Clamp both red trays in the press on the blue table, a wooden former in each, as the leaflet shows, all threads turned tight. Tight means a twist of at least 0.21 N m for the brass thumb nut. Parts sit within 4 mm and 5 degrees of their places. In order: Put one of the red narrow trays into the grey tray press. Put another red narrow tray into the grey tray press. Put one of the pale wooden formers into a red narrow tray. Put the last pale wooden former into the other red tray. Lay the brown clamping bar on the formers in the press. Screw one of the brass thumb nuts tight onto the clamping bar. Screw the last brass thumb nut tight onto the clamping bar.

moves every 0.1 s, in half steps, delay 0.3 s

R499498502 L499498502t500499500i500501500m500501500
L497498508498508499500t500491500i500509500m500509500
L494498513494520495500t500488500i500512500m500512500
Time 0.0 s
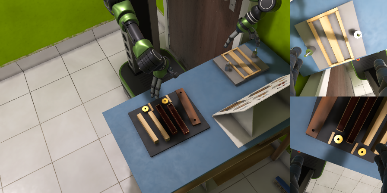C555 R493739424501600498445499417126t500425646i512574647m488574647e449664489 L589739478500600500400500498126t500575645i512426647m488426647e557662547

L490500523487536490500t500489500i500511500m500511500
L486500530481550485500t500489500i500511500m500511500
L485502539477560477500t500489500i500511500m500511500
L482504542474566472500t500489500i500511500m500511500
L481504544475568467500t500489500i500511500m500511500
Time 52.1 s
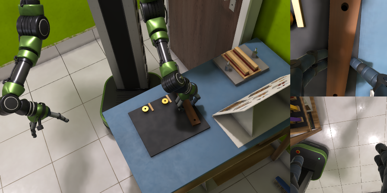C555 R365746380500600498409499459126t500425646i512574647m488574647e363671458 L520773416500600500595500532036t500527645i512474647m488474647e485685489

L551448548498482498500
L577454570498472498500
L594460584498464498500
L603464591500458500500
L605468595500452500500
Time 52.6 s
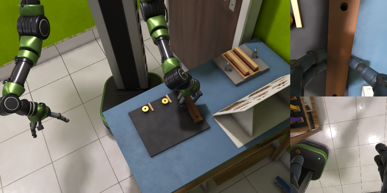C555 R365746380500600498409499459126t500425646i512574647m488574647e363671458 L525767420500600500593500538035t500526645i512474646m488474646e485686494

L607468596500446500500
L607468596500440498500
L607468596500436498500
L607468596500430498500
L607468596500426500500
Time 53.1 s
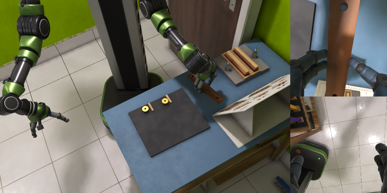C555 R365746380500600498409499459126t500425646i512574647m488574647e363671458 L546760438500600499576501565034t500526645i512474646m488474646e486686498

L607468596500420500500
L605468593500418500500
L601468589500416500500
L598470587500414500500
L594470584500414500500
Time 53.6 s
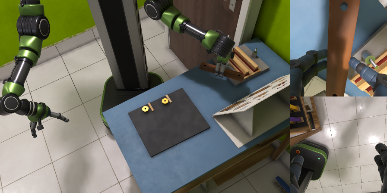C555 R365746380500600498409499459126t500425646i512574647m488574647e363671458 L568754457500600498535502594034t500526645i512474646m488474646e496685494

L584478577500418500500
L573488568500426500500
L557504554500442500500
L538520536500460500500
L520524520500478500500
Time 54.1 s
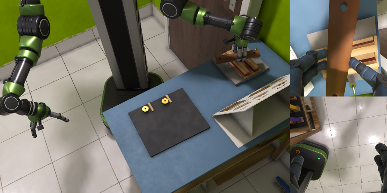C555 R366746380500600498409499459126t500425646i512574647m488574647e363671458 L588749473501600498476503597034t500526645i512474646m488474646e514680491

L507518511
hold
L500500502
hold
hold
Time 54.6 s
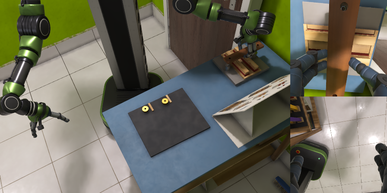C555 R366746380500600498409499459126t500425646i512574647m488574647e363671458 L594753479501600498455502589034t500526645i512474646m488474646e522676491

L498498502
L496500502500500502500
L494502499
L496504500
hold
L498504502
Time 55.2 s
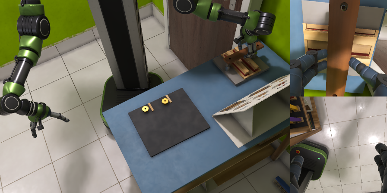C555 R366746380500600498409499459126t500425646i512574647m488574647e363671458 L594753479501600498455502589034t500526645i512474646m488474646e522676491

L498506502
L498510502
L498512502
L498512502
L498512502
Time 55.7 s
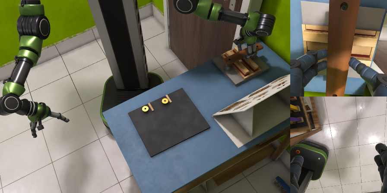C555 R366746380500600498409499459126t500425646i512574647m488574647e363671458 L594755478501600498455502589034t500526645i512474646m488474646e523676491

L498512502498500500500
L498512502
L498514502
L498512502
L498512502
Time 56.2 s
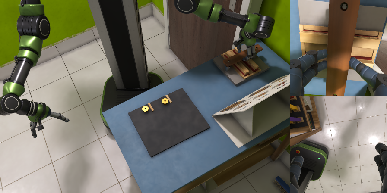C555 R366746380500600498409499459126t500425646i512574647m488574647e363671458 L594758478500600498455502589034t500526645i512474646m488474646e524675491

L498512502
L498512502
L498514502
L498510502
L498506502
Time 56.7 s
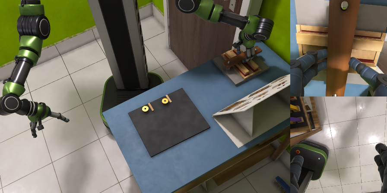C555 R366746380500600498409499459126t500425646i512574647m488574647e363671458 L594761478500600497455502589034t500526645i512474646m488474646e525675490

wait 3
Lt500492498i500508498m500508498
L498500502t500499500i500501500m500501500
L498498502t500501500i500499500m500499500
L498494502t500502500i500497500m500497500
L494478499500504500500t500503500i500496500m500496500
L484464494500510498500t500500499i500499500m500499500
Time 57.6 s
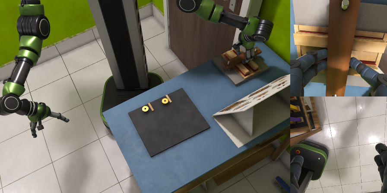C555 R366746380500600498409499459126t500425646i512574647m488574647e363671458 L594762478501600497455503589037t500527645i512473647m488473647e526674490

L465460484499524494500t500501500i500499500m500499500
L443468472499538488500
L418482459498556480500t500502501
L400492451499568472500
L391498446497574468500
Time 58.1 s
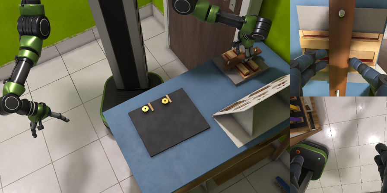C555 R366746380500600498409499459126t500425646i512574647m488574647e363671458 L590757476503600497464504593041t500529645i512470647m488470647e516679491

L389500446498576464500
L387502444498578464500t500501500
L387502444500580466500
L385502442501580472500
L384502440502582476500
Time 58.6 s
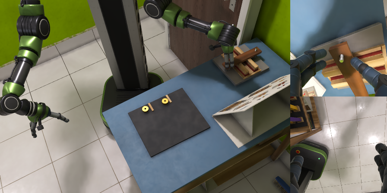C555 R365746380500600498409499459126t500425646i512574647m488574647e363671458 L570756465521597490515507599043t500531645i512470647m488470647e485687502

L384504438506582483500
L384504438507584487500
L384504438509584491500
L384504438509586493500
L384504438510586497500
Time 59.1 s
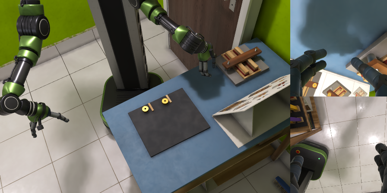C555 R365746380500600498409499459126t500425646i512574647m488574647e363671458 L546757453528594478567497574044t500531645i512470647m488470647e470685520

L386504436512586501500
L386504436516584504500
L388504436516584504500
L388504436518584502500
L388504436518582500500
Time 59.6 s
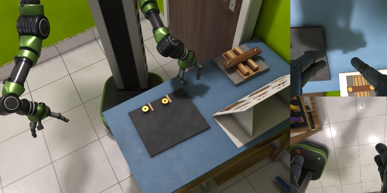C555 R365746380500600498409499459126t500425646i512574647m488574647e363671458 L522758440516595473597491523044t500531645i512470647m488470647e474683531

L394504439516578498500
L403506444515572495500
L424516456510556497500
L447522470506540497500
L471520485
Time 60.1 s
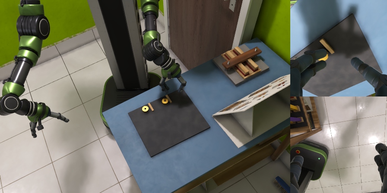C555 R365746380500600498409499459126t500425646i512574647m488574647e363671458 L500759428504598480594490467044t500531645i512470647m488470647e482684528

hold
L496504500500504502500
hold
L500500502
hold
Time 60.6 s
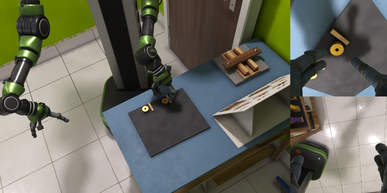C555 R365746380500600498409499459126t500425646i512574647m488574647e363671458 L493762424502598483586489451044t500531645i512470647m488470647e483684525

L502508500506500501500t500498500i500502500m500501500
L502526498516498502500t500495499i500504499m500504499
L504542496526498503500t500499500i500501500m500501500
L502548496528498503500t500496499i500504499m500504499
L502546498524500502500t500496501i500504501m500504501
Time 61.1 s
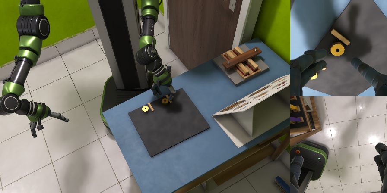C555 R365746380500600498409499459126t500425646i512574647m488574647e363671458 L493763424501599486586492450041t500530645i512472646m488471646e483685523

L502540500t500496501
L502530502t500497501i500504501m500504501
Lt500495500i500505500m500505500
L500506502t500495500i500506500m500506500
Lt500495500i500506500m500506500
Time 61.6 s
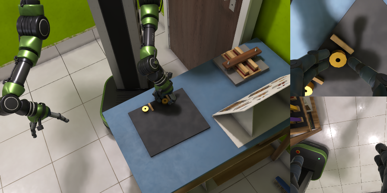C555 R365746380500600498409499459126t500425646i512574647m488574647e363671458 L493772423500600500587500450031t500525646i512476647m488476647e482686514

Lt500499500i500506500m500501500
Lt500497499i500502499m500503499
Lt500493498i500504498m500505498
Lt500490496i500506497m500507497
Li500507498
Lt500491497i500507498m500507498
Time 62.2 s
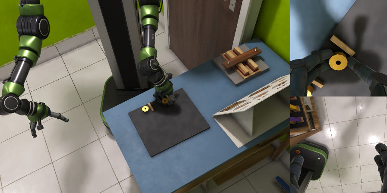C555 R365746380500600498409499459126t500425646i512574647m488574647e363671458 L493773424500600500587500450024t500522646i512481647m488480647e482686513

L500496502
L504482504500498500500
L511468507500492500500
L528458517500478500500
L549458529500460500500
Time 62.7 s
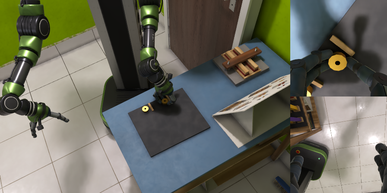C555 R365746380500600498409499459126t500425646i512574647m488574647e363671458 L493773424500600500587500450022t500520645i512481647m488480647e482686513

L574462546500442500500
L595468558500428500500
L606472565500422500500
L612472566500418500500
L614472568500416498500
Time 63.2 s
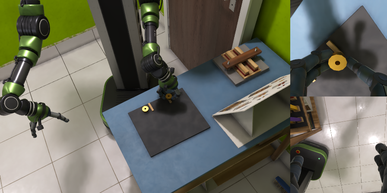C555 R365746380500600498409499459126t500425646i512574647m488574647e363671458 L502766428500600500596500471022t500520645i512481647m488480647e481686517

L616472568500414498500
L616474568502414498500
L616474568502414498500
L616474568502416500500
L616474568502416500500
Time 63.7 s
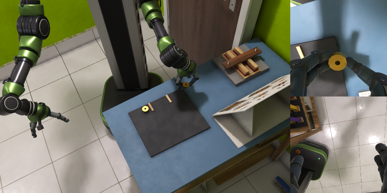C555 R365746380500600498409499459126t500425646i512574647m488574647e363671458 L525760441499600499596501529022t500520645i512481647m488480647e477686515

L615474570502416500500
L616474568502414498500
L616472568502414498500
L616472568502416498500
L608476565502422498500
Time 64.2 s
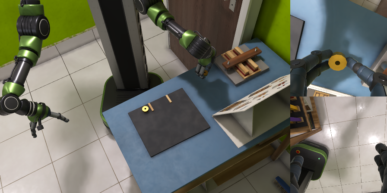C555 R365746380500600498409499459126t500425646i512574647m488574647e363671458 L548755454499600499563501577022t500520645i512481647m488480647e482687504

L596482558502430500500
L574498546502446500500
L551510531502462500500
L526514519
L511508509500490498500
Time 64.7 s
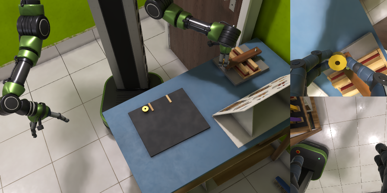C555 R366746380500600498409499459126t500425646i512574647m488574647e363671458 L570751466500600499513501599022t500520645i512481647m488480647e497685495

L502502504
hold
hold
hold
hold
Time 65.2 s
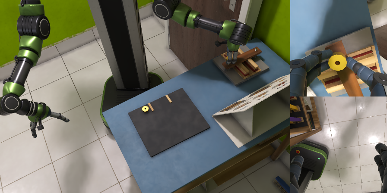C555 R366746380500600498409499459126t500425646i512574647m488574647e363671458 L575753469500600500500500600022t500520645i512481647m488480647e501684494

hold
L500500498
L498502498
hold
L498504500
L500506502
L500508502
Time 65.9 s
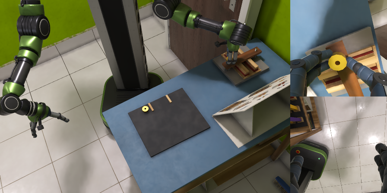C555 R366746380500600498409499459126t500425646i512574647m488574647e363671458 L575754469500600500500500600022t500520645i512481647m488480647e501684494

L500510504
L498512502
L498512502
L498512502
L498510502
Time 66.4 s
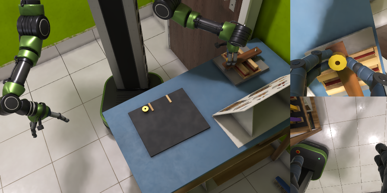C555 R366746380500600498409499459126t500425646i512574647m488574647e363671458 L575756469500600500500500600022t500520645i512481647m488480647e501684494

hold
hold
L498498502
hold
hold
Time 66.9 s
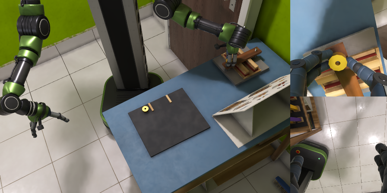C555 R366746380500600498409499459126t500425646i512574647m488574647e363671458 L575757469500600500500500600022t500520645i512481646m488480646e502684493

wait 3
L498498500502502500500t500495499i500504499m500505499
L498498498t500499500i500501500m500501500
Lt500501500i500499500m500499500
L502498498500496500500t500502500i500497500m500497500
L525498489500484500500t500503500i500496500m500496500
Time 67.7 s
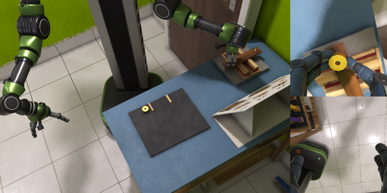C555 R366746380500600498409499459126t500425646i512574647m488574647e363671458 L575757469500600500500500600023t500521645i512481647m488480647e502684493

L547498473500468500500t500504500i500494500m500495500
L552500447500460500500t500504499i500495500
L534500427500458500500
L487500430500470500500
L439498451t500496499
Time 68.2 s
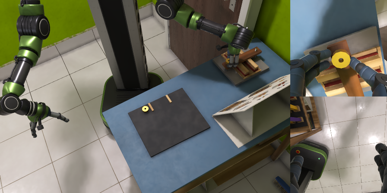C555 R365746380500600498409499459126t500425646i512574647m488574647e363671458 L579757466500600501491499600035t500528646i512477647m488476647e510681489

L417498501t500497500
L425498548
L470498579
L513500584t500505502
L553502552t500506502
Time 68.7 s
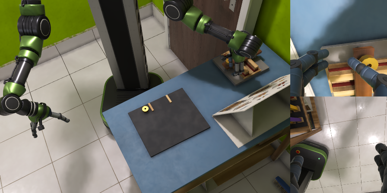C555 R366746380500600498409499459126t500425646i512574647m488574647e363671458 L574757456500600501475499597032t500524644i512474647m488474647e507681487

L576502508t500505501
L565502458t500502500
L536500427t500499500
L479498427t500497499
L435496449t500496499
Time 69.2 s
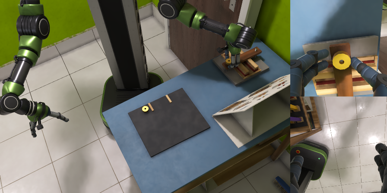C555 R366746381500600497409499459126t500425646i512574647m488574647e363671458 L579758467499600501474499597039t500530646i512474647m488474647e512680488

L415498501t500496499
L428500551
L471500581t500502501
L513500584t500505501
L553502552t500506502
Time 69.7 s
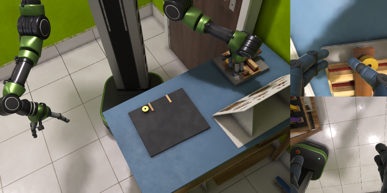C555 R366746380500600498409499459126t500425646i512574647m488574647e363671458 L574757456500600501475499597032t500524644i512474647m488474647e508681487

L576500508t500505501
L564502460
L534500429
L479498427t500498500
L435496449t500496499
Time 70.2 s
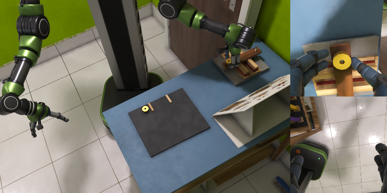C555 R365746381500600497409499459126t500425646i512574647m488574647e363671458 L580758467499600501474499597039t500531646i512474647m488474647e513680488

L415498501t500496499
L426500551
L469500581
L513502584
L553502552t500505501
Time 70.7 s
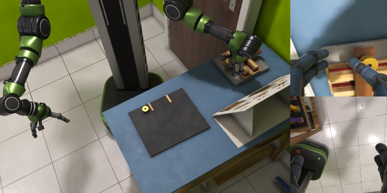C555 R366746380500600498409499459126t500425646i512574647m488574647e363671458 L574758456500600501475499597033t500524645i512474647m488474647e508681487

L575502510t500504501
L564500460
L534500429
L479498427t500498500
L435498449t500496500
